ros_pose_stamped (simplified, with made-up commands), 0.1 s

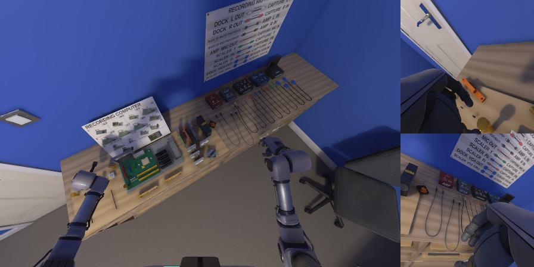R 433 -331 247, 0 0 -100, 100 2 0, 32, tips 15 23 124, 23 70 125, 5 70 126, -13 70 122, -33 70 109. L 290 625 102, 0 0 -100, 0 -100 0, 22, tips 15 -21 124, 23 -72 125, 5 -44 74, -11 -40 66, -27 -38 60. Base. Head 0 66. Camera 220 0 926, 41 0 -91, 0 -100 0
right_pose: {position: {x: 0.4328, y: -0.3306, z: 0.2471}, orientation: {x: 0.701, y: 0.713, z: 0.000, w: 0.002}}
right_gripper: {position: 0.0315}
right_thumb: {thumb_x: 0.0146, thumb_y: 0.0234, thumb_z: 0.1243}
right_index: {index_x: 0.0225, index_y: 0.0698, index_z: 0.1252}
right_middle: {middle_x: 0.0050, middle_y: 0.0701, middle_z: 0.1256}
right_ring: {ring_x: -0.0129, ring_y: 0.0703, ring_z: 0.1217}
right_little: {little_x: -0.0330, little_y: 0.0704, little_z: 0.1093}
left_pose: {position: {x: 0.2900, y: 0.6246, z: 0.1022}, orientation: {x: 1.000, y: 0.001, z: 0.000, w: 0.001}}
left_gripper: {position: 0.0215}
left_thumb: {thumb_x: 0.0151, thumb_y: -0.0212, thumb_z: 0.1242}
left_index: {index_x: 0.0227, index_y: -0.0717, index_z: 0.1252}
left_middle: {middle_x: 0.0050, middle_y: -0.0437, middle_z: 0.0743}
left_ring: {ring_x: -0.0113, ring_y: -0.0401, ring_z: 0.0660}
left_little: {little_x: -0.0271, little_y: -0.0378, little_z: 0.0600}
base: {forward: 0.0000, left: 0.0000, turn_left: 0.000}
head: {pan: 0.002, tilt: 1.148}

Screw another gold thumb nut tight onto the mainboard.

right_pose: {position: {x: 0.4324, y: -0.3307, z: 0.2470}, orientation: {x: 0.701, y: 0.713, z: 0.000, w: 0.002}}
right_gripper: {position: 0.0319}
right_thumb: {thumb_x: 0.0146, thumb_y: 0.0235, thumb_z: 0.1243}
right_index: {index_x: 0.0226, index_y: 0.0697, index_z: 0.1252}
right_middle: {middle_x: 0.0050, middle_y: 0.0705, middle_z: 0.1252}
right_ring: {ring_x: -0.0133, ring_y: 0.0703, ring_z: 0.1217}
right_little: {little_x: -0.0332, little_y: 0.0702, little_z: 0.1093}
left_pose: {position: {x: 0.2895, y: 0.6255, z: 0.0963}, orientation: {x: 1.000, y: -0.001, z: -0.002, w: -0.001}}
left_gripper: {position: 0.0217}
left_thumb: {thumb_x: 0.0152, thumb_y: -0.0209, thumb_z: 0.1242}
left_index: {index_x: 0.0225, index_y: -0.0720, index_z: 0.1254}
left_middle: {middle_x: 0.0050, middle_y: -0.0437, middle_z: 0.0747}
left_ring: {ring_x: -0.0115, ring_y: -0.0405, ring_z: 0.0656}
left_little: {little_x: -0.0271, little_y: -0.0378, little_z: 0.0602}
base: {forward: -0.0001, left: 0.0002, turn_left: 0.000}
